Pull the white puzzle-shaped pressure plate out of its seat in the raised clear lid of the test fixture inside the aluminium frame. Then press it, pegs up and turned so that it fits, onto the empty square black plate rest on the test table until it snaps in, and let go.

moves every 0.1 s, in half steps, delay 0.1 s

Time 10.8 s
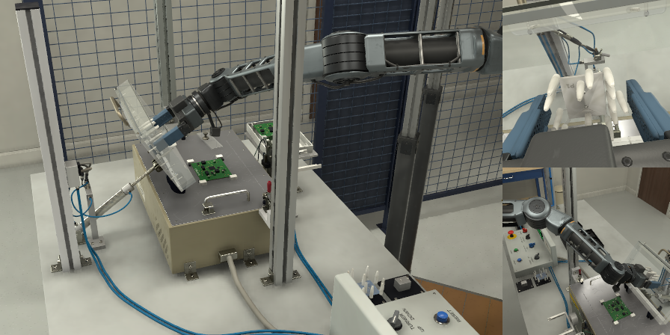C529 R437673594420551470463497593087e551606563

R502494500500500502493
R502496502500500500493
R502496502500500500493
hold
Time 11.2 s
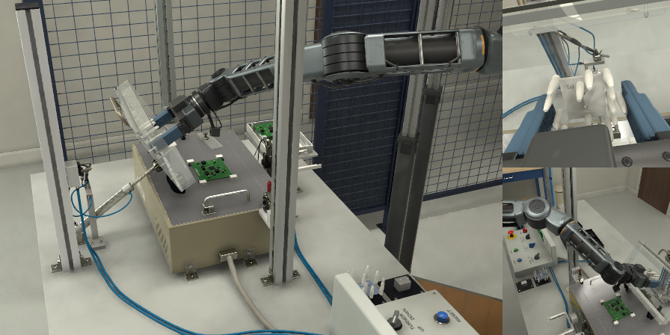C529 R437673594419551470463497593079e551606563

hold
R506494501500500500493
R510492503
R514488505
R519484506
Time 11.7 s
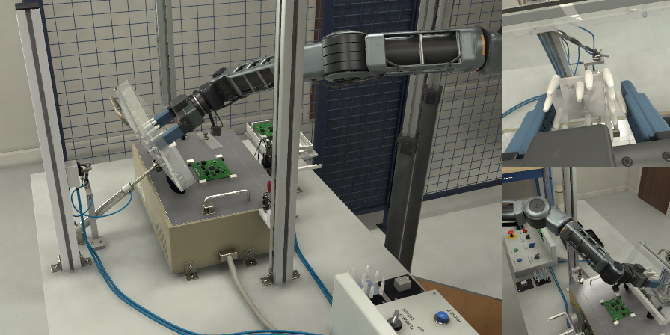C529 R438672594419551470463497593078e551605562

R529478512
R537476515
R539472515
R537474513
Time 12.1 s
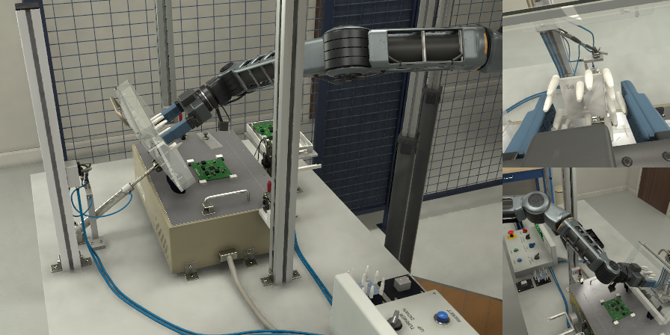C529 R443669596419551470463497593078e551601558

R527480512e502476496
R517486509
hold
R504494502
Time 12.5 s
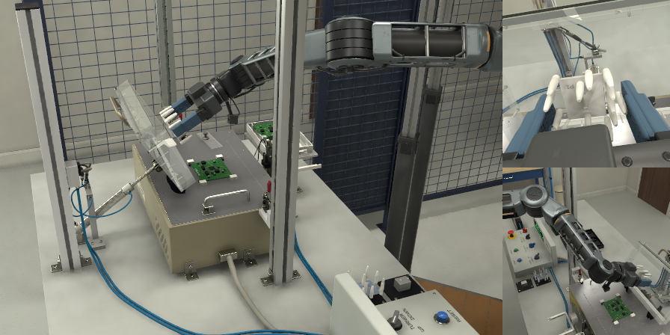C529 R449666598419551470463497593078e552596557

hold
hold
R521490510496498496500
R542484520494496495500
R563478531489494491500
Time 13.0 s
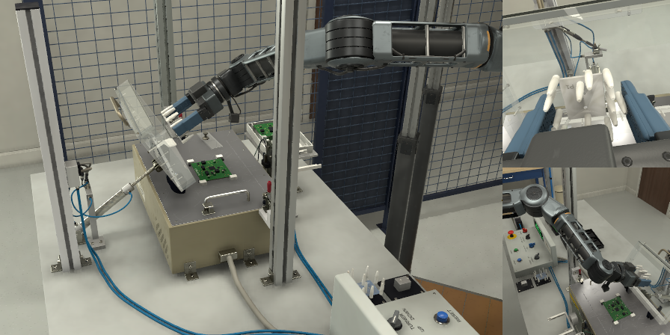C529 R451665599420551469463498593078e552595557

R575476534487494487500e502464518
R589472534487494485500e504454518
R601472529487494483500e503458516
R608474521488494483500e506460505
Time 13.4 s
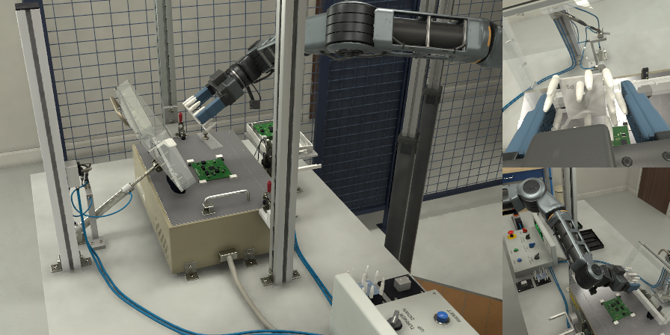C529 R466660605426555462460509591078e552588560

R609474513490494481500e508462497
R610478499494496478500e510462481
R611484484498498478500e513466465
R610492470502498478500e518466450
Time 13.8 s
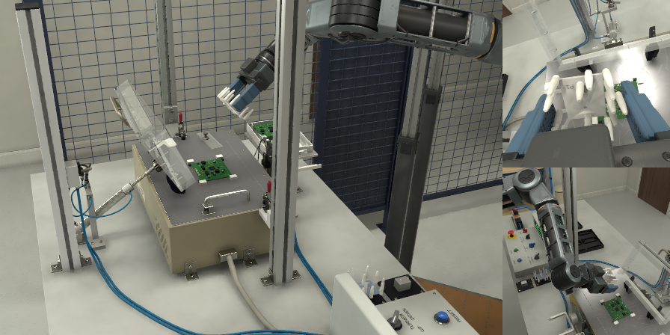C529 R489656608435562455459521589078e554579558

R607500459504498478500e519474444
R600508449506498477500e522482430
R596518444508500475500e525490422
R589528438510500475500e529500415
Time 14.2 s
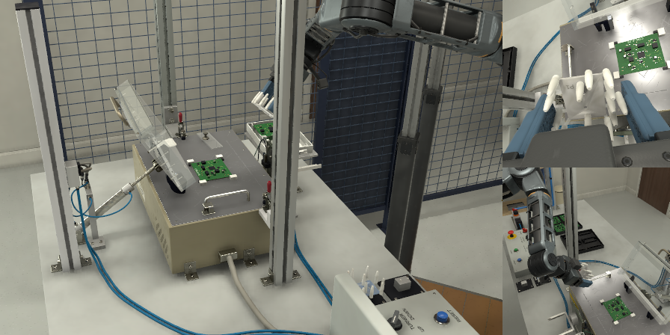C529 R512656599446572457462525589078e558573545

R585534435514498475500e534508411
R581542433516496475500e538516408
R576548431516496477500e542522410
R572552432514496477500e546526408
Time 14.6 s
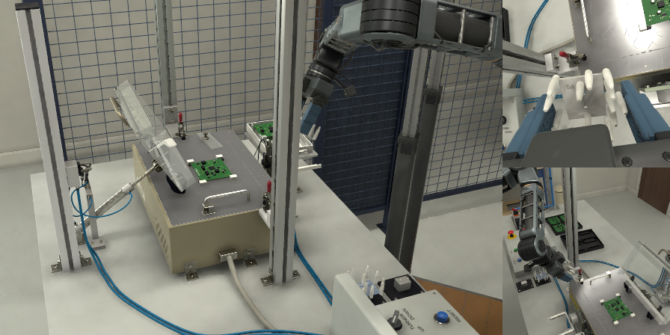C529 R530664585461585464466523591078e565574526

R570554432514498479500e553530411
R569554434514498481500e559532411
R569556434515496483500e563534416
R567558436515496485500e566534424
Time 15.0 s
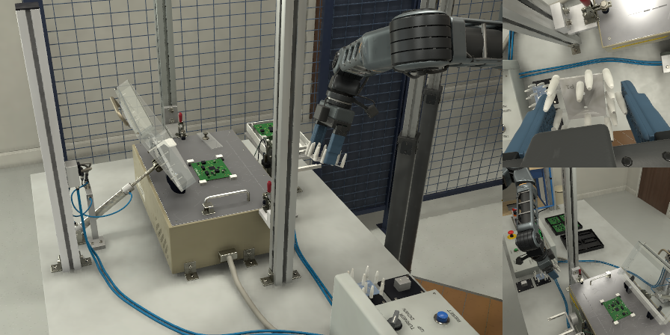C529 R545676570476593474468518593078e576581507

R567560438515496485500e572536426
R567560440515496487500e576538431
R567562440513496487500e579536435
R565562442511496489500e579538443
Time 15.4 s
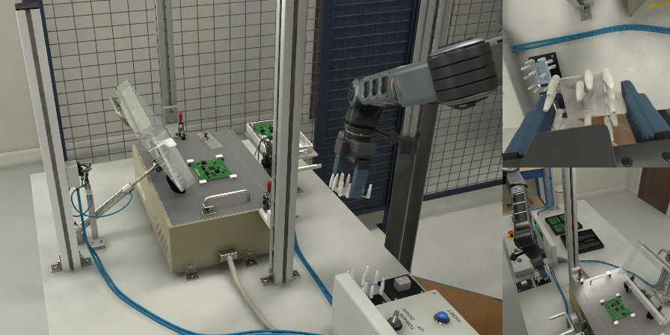C529 R560689556487598484466510594078e592589491

R565562444511494491500e584536447
R568564446511494491500e584534453
R566560448509496491500e577530463
R558556455507496493500e566526472
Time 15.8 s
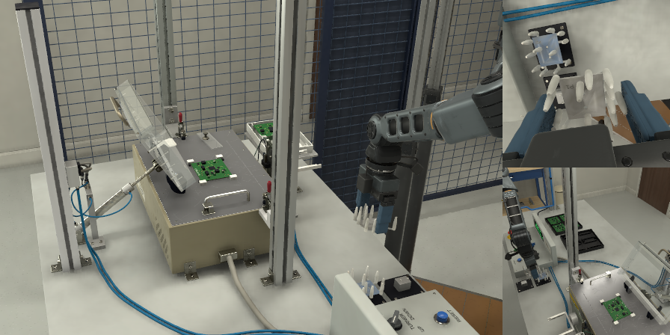C529 R574704544495600493463504593078e609597479

R549546462508496495500e560522479
R538536473506496496500
R529524481
R515512491502498498500e529518491
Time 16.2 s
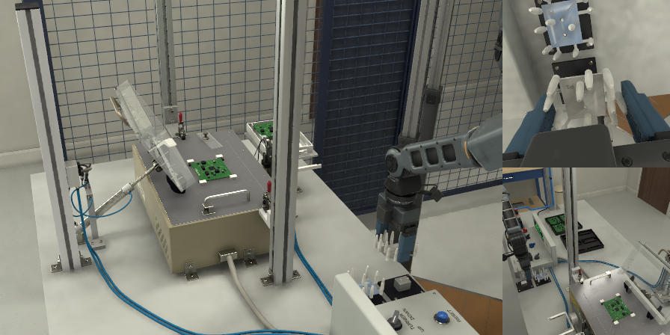C529 R585715536499600499461500592078e622602474

hold
R500496502500500500500
R500496502
hold
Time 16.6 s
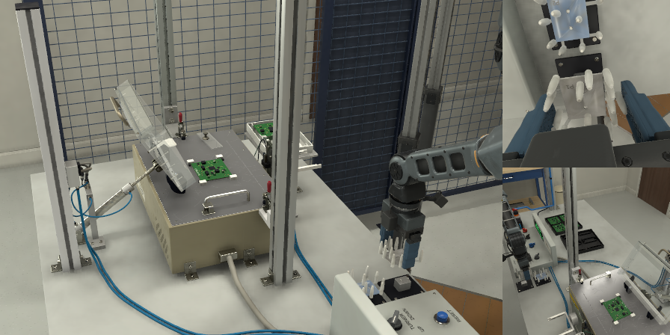C529 R587716534500600500460500592078e626605473

hold
hold
hold
R498498502
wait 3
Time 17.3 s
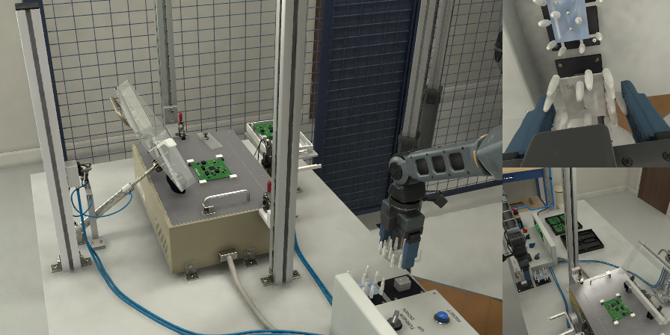C529 R587717534500600500460500592078e626605473

R510510501
R518522502
R524532502e532544495
R526538502e546562496
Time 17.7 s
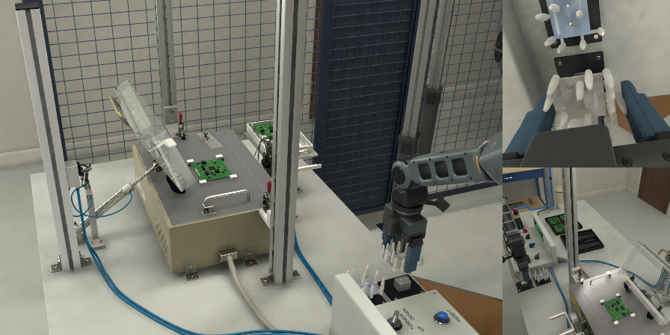C529 R589720534500600500460500592078e627607473

R520538502e534554499
R510534501e516540503
R506528499e514532503
R504520502e518530502
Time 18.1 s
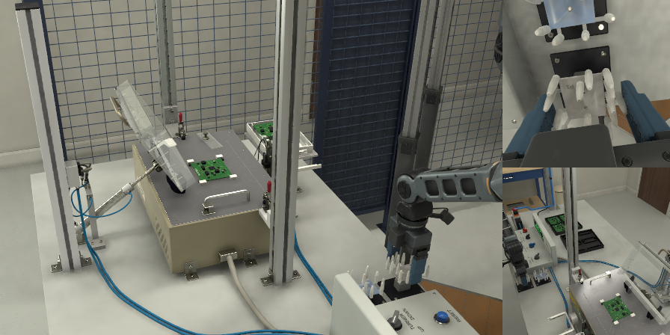C529 R592729534500600500461500592078e634619473

R500510502
hold
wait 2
R498498502
R498500502
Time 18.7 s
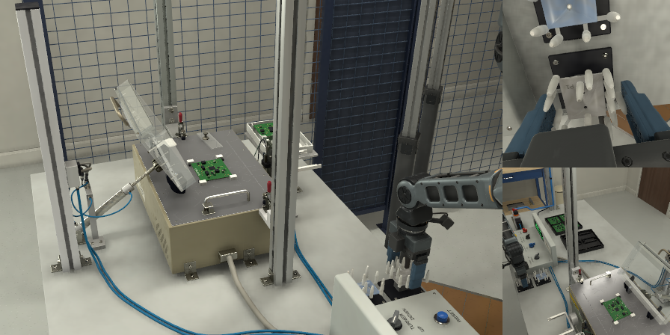C529 R593731534500600500460500592078e636623473

R498502502
R500504502
R500504502
R500504502
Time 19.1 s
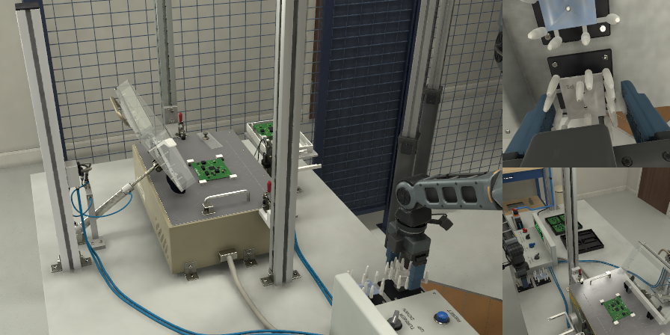C529 R592732534500600500460500592078e636624473

R500506502
R500510502
R500512502
R500514502
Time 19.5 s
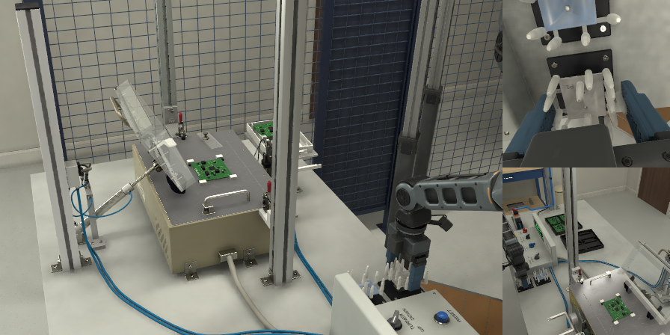C529 R592732534500600500461500592078e636624473

hold
R500514504500500502500
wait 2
R500508502
R500502502
R500498502
R500496502
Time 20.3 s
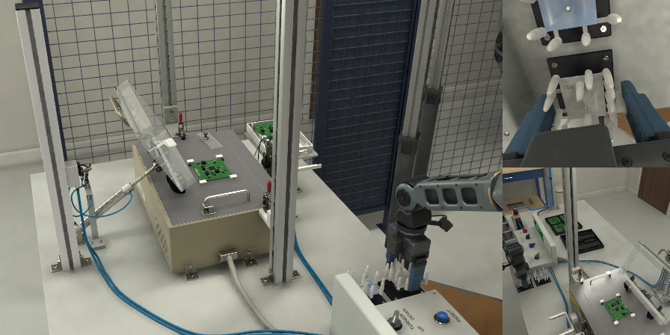C529 R592733534500600501461499592078e636624473

hold
hold
R500496502498500500516
hold
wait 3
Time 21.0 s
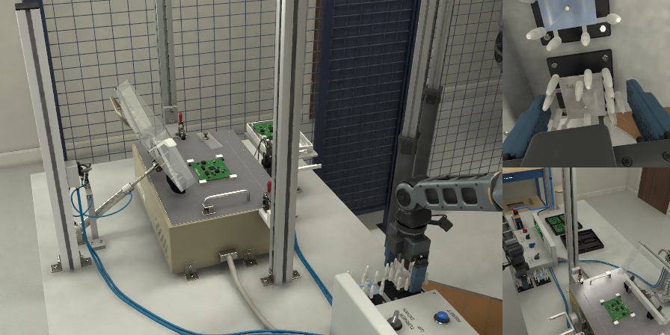C529 R592732534500600500461500592094e636624473

hold
R500484502
R500462502e501470492
R502442502e499456492
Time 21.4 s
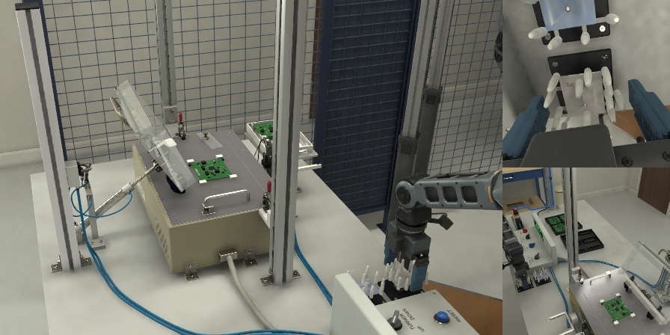C529 R592730534500600500461500592094e636624473

R502432502500500500500e505446490
R500434502e505448492
R500444502e503454494
R500462502e504470496
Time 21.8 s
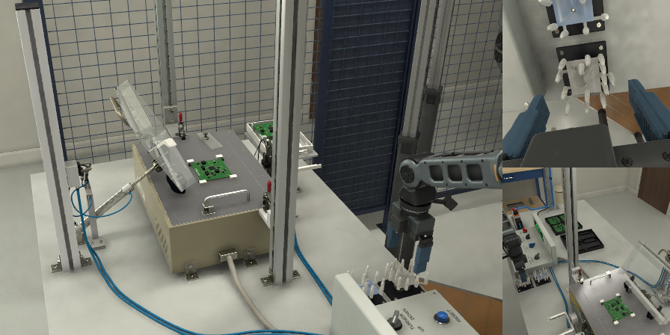C529 R592717534499600500461500592094e637613471

Re502488498
R500496502
hold
hold
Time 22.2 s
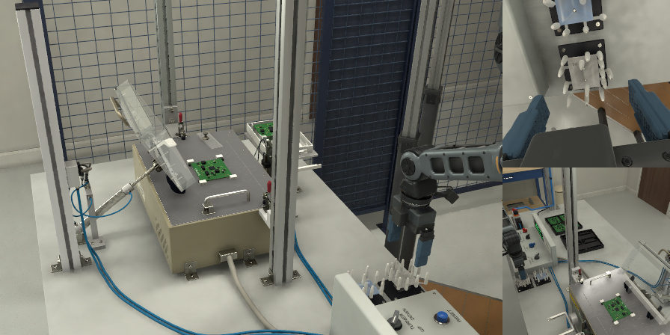C529 R592714534500600500461500592094e637609471

hold
hold
hold
hold
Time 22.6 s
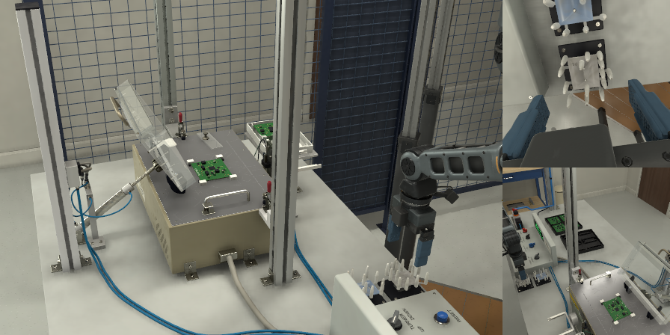C529 R592714534500600500461500592094e637609471

hold
hold
hold
hold
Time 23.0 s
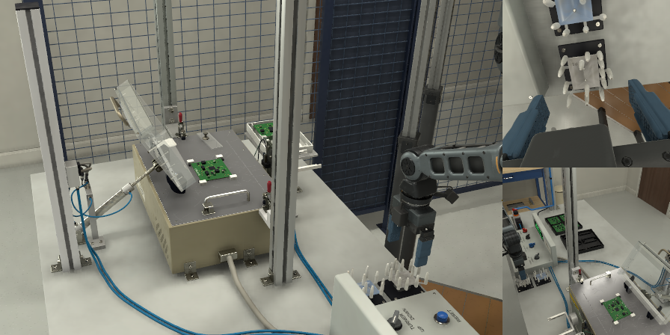C529 R592714534500600500461500592094e637609471

done
